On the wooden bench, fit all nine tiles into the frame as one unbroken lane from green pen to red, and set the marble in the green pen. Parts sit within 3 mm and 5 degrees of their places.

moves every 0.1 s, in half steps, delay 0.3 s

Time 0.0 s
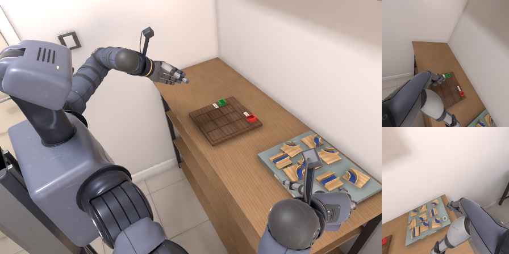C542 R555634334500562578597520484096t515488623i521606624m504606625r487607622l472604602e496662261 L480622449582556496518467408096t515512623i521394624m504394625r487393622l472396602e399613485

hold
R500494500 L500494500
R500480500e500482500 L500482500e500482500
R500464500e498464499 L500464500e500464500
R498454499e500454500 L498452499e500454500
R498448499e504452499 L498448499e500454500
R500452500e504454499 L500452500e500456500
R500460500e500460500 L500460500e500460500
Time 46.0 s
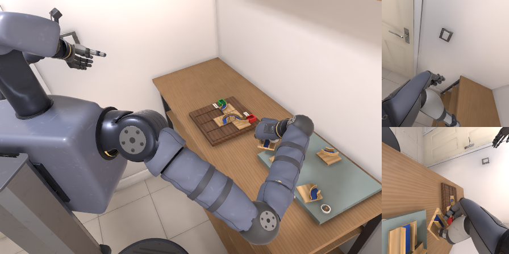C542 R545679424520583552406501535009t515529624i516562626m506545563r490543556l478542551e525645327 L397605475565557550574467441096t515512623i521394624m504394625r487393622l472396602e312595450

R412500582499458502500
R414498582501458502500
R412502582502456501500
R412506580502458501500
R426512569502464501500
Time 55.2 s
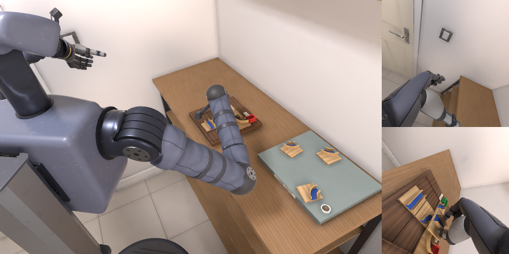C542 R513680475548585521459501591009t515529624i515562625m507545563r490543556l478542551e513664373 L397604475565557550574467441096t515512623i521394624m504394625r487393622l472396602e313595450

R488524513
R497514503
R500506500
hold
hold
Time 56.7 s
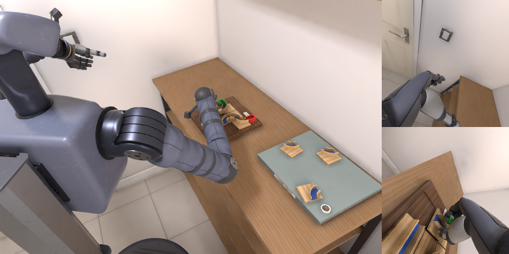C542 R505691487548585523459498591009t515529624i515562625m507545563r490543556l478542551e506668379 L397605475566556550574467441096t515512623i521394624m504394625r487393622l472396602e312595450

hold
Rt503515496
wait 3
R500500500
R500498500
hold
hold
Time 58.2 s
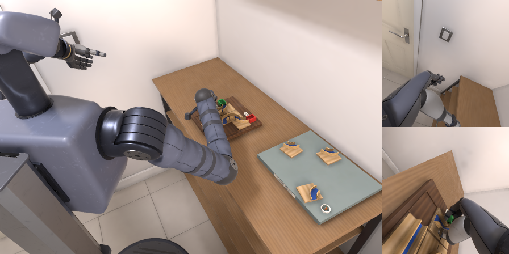C542 R505692487548585523459498591009t515529624i515562625m507545563r490543556l478542551e506668379 L397604475566556550574467441096t515512623i521394624m504394625r487393622l472396602e312595450

hold
hold
hold
R500500500
R500498500500500500500
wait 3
R498502499
R498504499
R498504499
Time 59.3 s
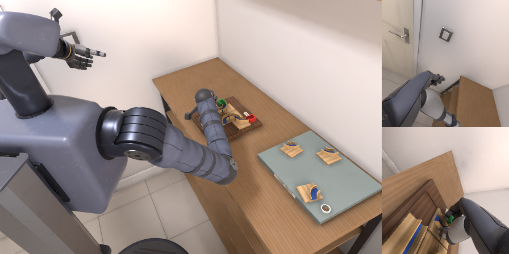C542 R505692487548585524459498591009t515529624i515562625m507545563r490543556l478542551e506668379 L397605475566556550574467441096t515512623i521394624m504394625r487393622l472396602e312595450

hold
R500504500
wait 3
R500498500
R500492500
R500488500
R500486500502500499500
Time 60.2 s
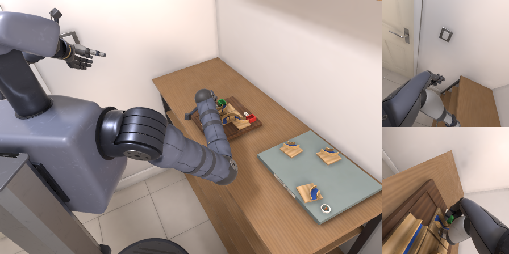C542 R505692487548585524459498591009t515529624i515562625m507545563r490543556l478542551e506668379 L397605475566556550574467441096t515512623i521394624m504394625r487393622l472396602e312595450

R501488498504500493500
R499494498505500489500
hold
R498500499501500498500
R500500500
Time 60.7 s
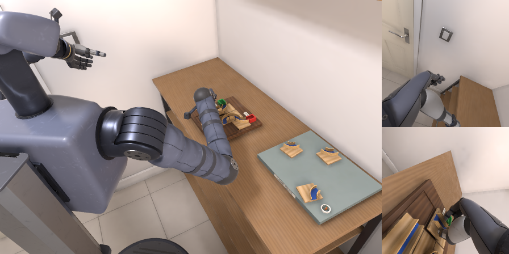C542 R505689487552582526458498591009t516529624i515562625m507545563r490543556l478542551e506668378 L397604475566556550574467441096t515512623i521394624m504394625r487393622l472396602e312595450

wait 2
R502504501495498503500
R501510502492496508500
R501510502
R502510501
R501510498
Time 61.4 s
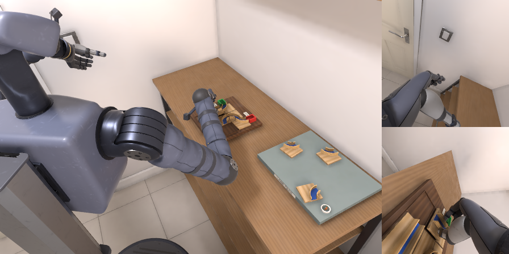C542 R505690487551583524457499590009t516529624i515562625m507545563r490543556l478542551e507667379 L397604475566556550574467441096t515512623i521394624m504394625r487393622l472396602e312595450

R499508498
R500506500
R502504501498500501500
hold
R500502500500500500500
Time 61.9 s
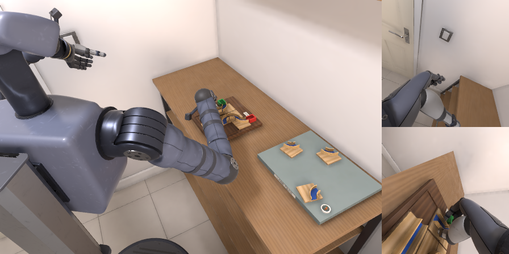C542 R505692487549584524457500590009t516529624i515562625m507545563r490543556l478542551e506667379 L397604475566556550574467441096t515512623i521394624m504394625r487393622l472396602e312595450

hold
hold
hold
R500500500t501507498i501492498
R500498500t501500500i500499500
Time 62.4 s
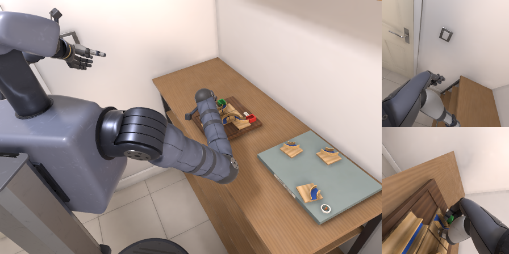C542 R505692487549584523457500590009t516529624i515562626m507545563r490543556l478542551e507667379 L397605475566556550574467441096t515512623i521394624m504394625r487393622l472396602e312595450

R500496500t500498500i500501500
R502490501t500498500i500503500
R507470496500502500500t500497500i500504500
R518452486500504500500t500493500i500509500m500500502r500499502l500499501
R550454462500512500500i500509500m500497504r500496504l501497503
R583464439499522502500m500498508r500499505l501498505
R598478427499526502500t499498500m499499507r500499503
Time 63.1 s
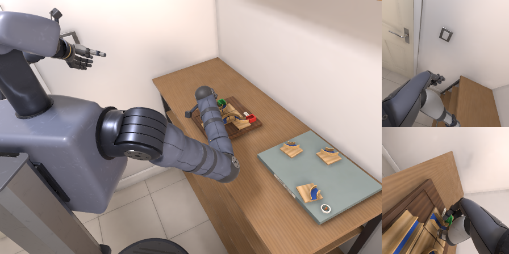C542 R507686486549584522458500591017t516524624i515567626m507545563r490543556l478541551e509666379 L397605475566556550574467441096t515512623i521394624m504394625r487393622l472396602e312595450

R601490424499524502500m499501506r500501505l500500502e531488432
R601496426499524502500l500500502
R598500427499526502500
R599500425499526502500m500500501r500500502l500500502
R601500426499524502500m500500501
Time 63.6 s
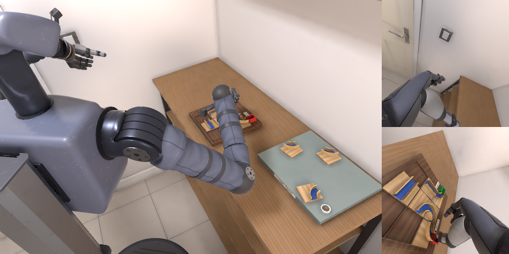C542 R533681466551585512479499598024t515519624i515574626m506543573r490541563l478539556e518662362 L398605475566556550574467441096t515512623i521394624m504394625r487393622l472396602e312595450

R603500426499524502500r500499501l500500502
R601500426499526502500r500499501
R601500426500526500500l501500501
R599500425498526499500e501490465
R601500426498526501500e501492473
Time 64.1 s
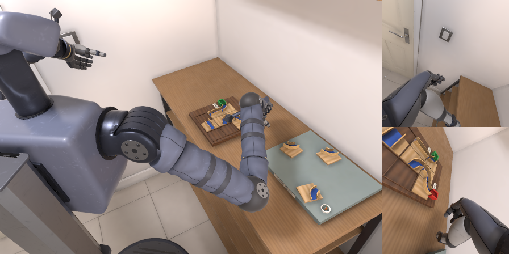C542 R561681445550587500503499600024t515519624i515574626m506543574r490541566l478539559e523656345 L398604475566556550574467441096t515512623i521394624m504394625r487393622l472396602e312595450

R601500426499524502500
R601500426499524502500
R598502427499524502500
R586506436500522500500
R567510450498518499500
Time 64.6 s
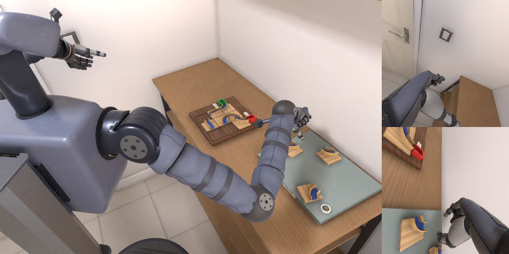C542 R589681424547588488527499596024t515519624i515574626m506543574r490540566l479539559e524652338 L397605475566556550574467441096t515512623i521394624m504394625r487393622l472396602e312595450

R542514468498512499500
R521516483
R508512494
hold
hold
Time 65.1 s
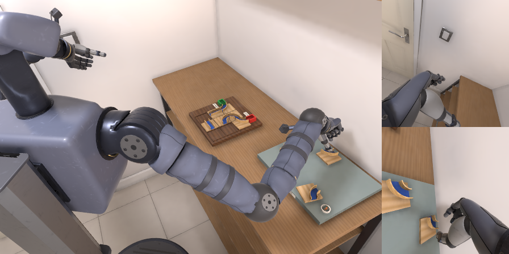C542 R605684411544588481540500592024t515519624i515574626m506543574r490540566l479539559e525651337 L398605475566556550574467441096t515512623i521394624m504394625r487393622l472396602e312595450

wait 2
R499514502t500505500i500494500
R499528504
R499530502t500505500i500493500
R499524502t500504500i500493500
R500516500t500504500i500493500
